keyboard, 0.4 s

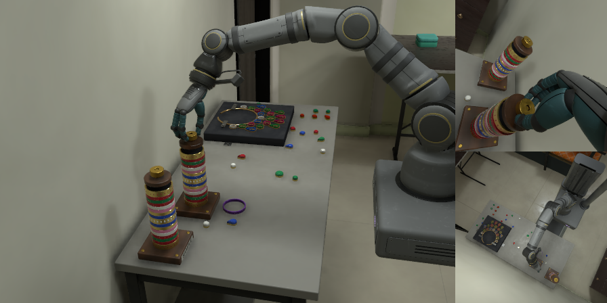R -106 496 1009, 0 100 0, -75 0 -66, 25, tips 13 21 105, 18 59 105, 4 58 105. Base. Camera 709, -2 48 88, 100 4 0

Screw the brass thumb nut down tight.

> f1 s2 e42 x18 thumb 1 8 -2 index -1 -4 0 middle 0 -3 0
